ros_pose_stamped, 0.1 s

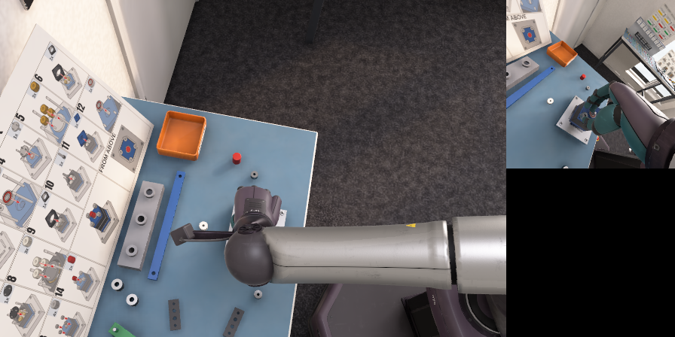R 492 -235 124, 1 0 -100, -34 -94 -1, 16, tips 14 31 124, 24 63 126, 7 63 126, -10 40 66, -22 39 59. Base. Camera 584 14 925, -15 -40 -91, -97 24 6
pose: {position: {x: 0.4920, y: -0.2354, z: 0.1239}, orientation: {x: -0.985, y: 0.170, z: -0.005, w: 0.003}}
gripper: {position: 0.0163}
thumb: {thumb_x: 0.0144, thumb_y: 0.0313, thumb_z: 0.1243}
index: {index_x: 0.0235, index_y: 0.0625, index_z: 0.1257}
middle: {middle_x: 0.0065, middle_y: 0.0626, middle_z: 0.1256}
ring: {ring_x: -0.0096, ring_y: 0.0399, ring_z: 0.0656}
little: {little_x: -0.0215, little_y: 0.0389, little_z: 0.0592}
base: {forward: 0.0000, left: 0.0000, turn_left: 0.000}

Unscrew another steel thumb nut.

pose: {position: {x: 0.4919, y: -0.2334, z: 0.1232}, orientation: {x: -0.872, y: 0.489, z: -0.001, w: 0.000}}
thumb: {thumb_x: 0.0145, thumb_y: 0.0311, thumb_z: 0.1243}
middle: {middle_x: 0.0065, middle_y: 0.0625, middle_z: 0.1257}
ring: {ring_x: -0.0096, ring_y: 0.0400, ring_z: 0.0658}
little: {little_x: -0.0214, little_y: 0.0389, little_z: 0.0592}
base: {forward: -0.0001, left: 0.0001, turn_left: 0.000}
